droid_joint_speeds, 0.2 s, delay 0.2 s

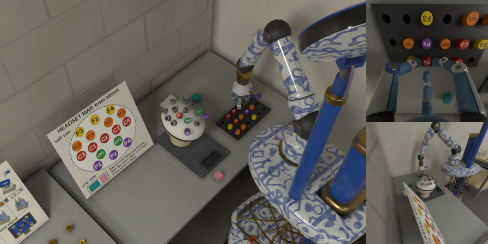R joints 13 47 1 112 -3 22 -78, 474 -92 800, 0 -1 -100, 37 93 -1, 26, tips 0 -22 146, 18 10 146, -18 11 147. Torso joints 573. Base. Camera -400 913 2331, 49 -37 -79, -61 -79 -1

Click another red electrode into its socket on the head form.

[0.06, 0.17, 0.04, -0.05, 0.00, -0.13, -0.03, 0.81, 0.000, 0.000, 0.000, 0.000, 0.000, 0.000, 0.000, 0.000, 0.000, 0.000, 0.000, 0.000, 0.00]
